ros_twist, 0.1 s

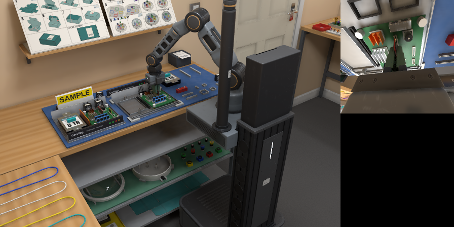R 447 210 927, 0 0 -100, -1 -100 0, 3. Base. Camera -1029 1065 1810, 72 -46 -52, -55 -83 -2

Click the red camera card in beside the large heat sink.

twist: {linear: {x: -0.009, y: -0.003, z: -0.021}, angular: {x: 0.00, y: 0.00, z: 0.00}}
gripper: {position: 0.000}
cmd_vel: {linear: {x: 0.000, y: 0.000}, angular: {z: 0.00}}
